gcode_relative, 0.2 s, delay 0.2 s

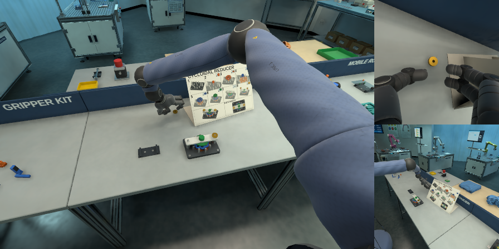R 971 -131 64, 46 -40 -79, -1 -90 44, 35, tips 0 -30 159, 15 28 160, -15 28 160. Base. Head -13 44. Camera 139 -21 750, 70 -16 -70, -23 -97 0

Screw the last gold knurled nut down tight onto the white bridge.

G91 G1 X11.0 Y-6.9 Z-8.4 A11.7 B9.0 C0.8 S34.8
M100 (base) -0.1 0.1 0.1
